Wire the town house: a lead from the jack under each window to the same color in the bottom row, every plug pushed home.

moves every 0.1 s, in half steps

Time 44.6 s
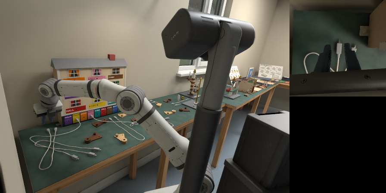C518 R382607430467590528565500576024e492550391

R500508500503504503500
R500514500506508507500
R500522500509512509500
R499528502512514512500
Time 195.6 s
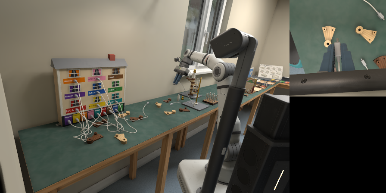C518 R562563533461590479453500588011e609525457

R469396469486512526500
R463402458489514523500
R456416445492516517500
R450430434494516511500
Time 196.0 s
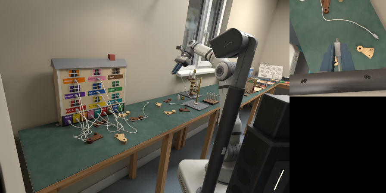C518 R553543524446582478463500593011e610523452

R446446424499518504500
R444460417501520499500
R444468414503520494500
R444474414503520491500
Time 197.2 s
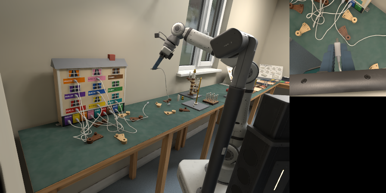C518 R514534472454589506513500599011e615518424

R436578488500532506500
R446590509501532507500
R453596524501528510500
R458598531501526510500
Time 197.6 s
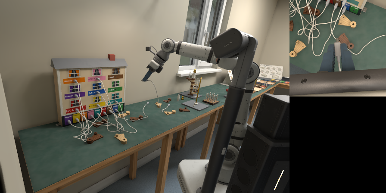C518 R503553474452586518535500594011e614518423

R462598533504526510500
R462598533506526508500
R462598533506526508500
R461600534504526510500
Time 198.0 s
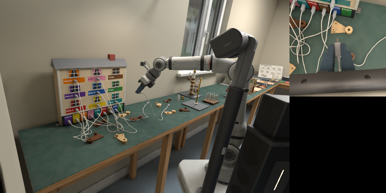C518 R494574481451582530552500585011e609519425

R462598533504526510500
R461598531506526508500
R461596534506526506500
R461592534506524506500
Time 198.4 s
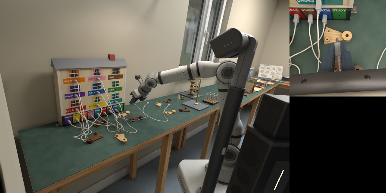C518 R486595488454578543568500574011e597521429

R463580534504518507500
R463564534503512506500
R468550536
R468542536501504501500
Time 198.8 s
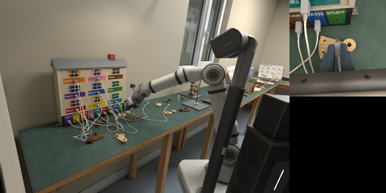C518 R478609495455576548573500568011e584525435

R472532531
R478524526
R487512516
hold
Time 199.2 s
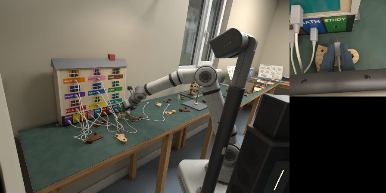C518 R474614500455575548574500568011e578529438

hold
R501500499
R499500501
R492498509
R486498517
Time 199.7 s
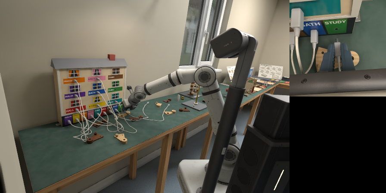C518 R473613501456575548574500568011e577529439

R485500518
R486500514
R489500511501500501500
R489498511
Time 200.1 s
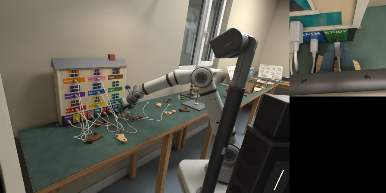C518 R470613504455575549574500568011e574531441

R490498513
R489500514
R486500517
R483500520
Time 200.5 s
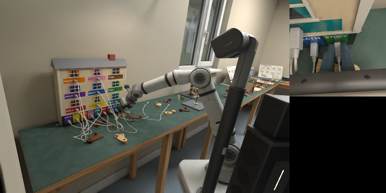C518 R469613506456576548574500568011e573532442

R485500518
hold
hold
R494500506
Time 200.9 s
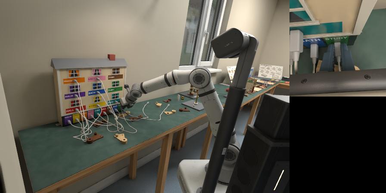C518 R469613506456576548574500567011e572532442

R500500500
R501500499503500503500
R501498499501500501513
R501498499500500500500
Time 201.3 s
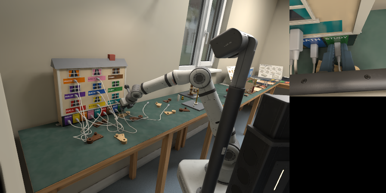C518 R469613506455575549574500567016e573532442

hold
R500500500
R501498499
R511484489
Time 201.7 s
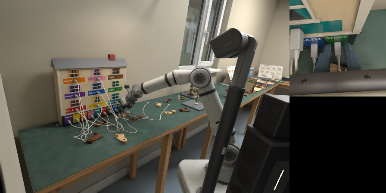C518 R469613505456575549574500567024e573532442

R524468476499502499500
R539452463497508497500
R554446460497512497500
R571442488497514497500
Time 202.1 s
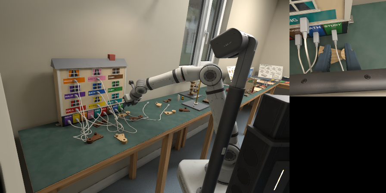C518 R479602498460576550578500563024e582526436

R581444526497516497500
R585450550497518497500
R587456557497520497500
R589464560496524499500
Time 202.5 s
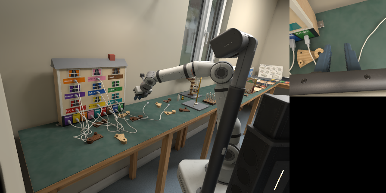C518 R497592509468578554586500551024e594522434

R592470560494530497500
R594478559493534496500
R592484557491536494500
R592484555490538496500
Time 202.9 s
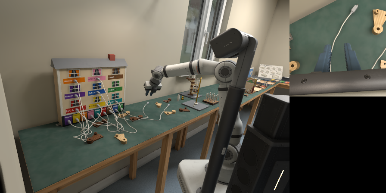C518 R517587521484582555596500528024e600521435

R591484553491538497500
R591486553491538497500
R591486553490538499500
R591486553492538500500
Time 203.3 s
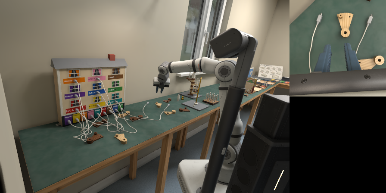C518 R537584533499586551600500500024e602521437

R588490550492536500500
R574508542492536500500
R557528531492534500500
R533540518493526501500
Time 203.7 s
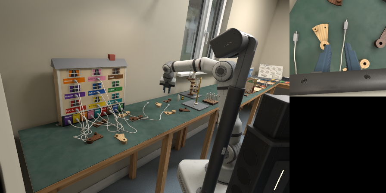C518 R551587541511589544597500475024e602522442

R513540507496516501500
R504524501499508499500
R500508500
R499500499500500500500
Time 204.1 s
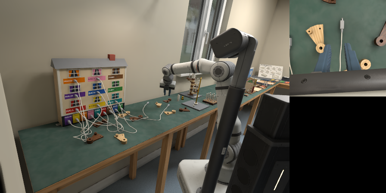C518 R552592542514590542595500470024e601523445

R499500499
R501502501
R506514511504502499500
R511526520508504497500
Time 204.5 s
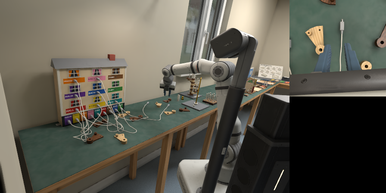C518 R553594543515589543595500469024e601523445

R514536525511506497500
R517540531514506497500
R519544532514506494500
R519542532514506494500
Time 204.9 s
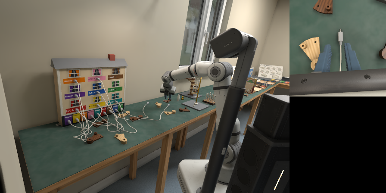C518 R557603550520584551593500464024e599524448

R517542531514508494500
R517542531514508494500
R516540527513506496500
R511536520508504497500
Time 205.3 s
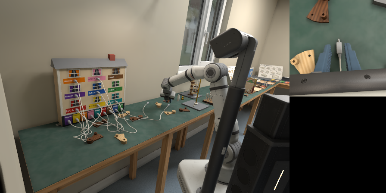C518 R560612556525578558592500460024e596526453

R506532511506502497500
R501528504
R500524500
R501522499
